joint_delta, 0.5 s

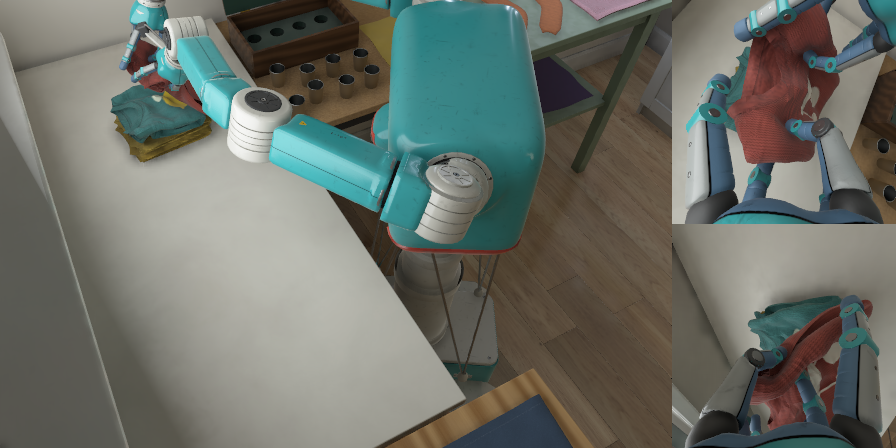R joints 91 39 -68 42 94 -79 -139, 688 -236 941, 25 20 -95, -92 36 -17, 2, tips 0 -4 123, 78 0 121, 0 11 123, -83 0 119. L joints 106 8 -84 46 -84 53 -10, 607 -148 948, 40 -41 -82, 19 -84 51, 2, tips 0 11 122, 75 0 122, 0 -4 124, -85 0 117. Torso joints 351. Base. Camera 176 875 1799, 4 -61 -79, -100 -8 1

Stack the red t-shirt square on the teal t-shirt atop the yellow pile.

R488471494478475543526498t500523482i500500500m500467474r498500498 L474492494467493483419498t500477485i500500500m500534468r500500500 B500500500
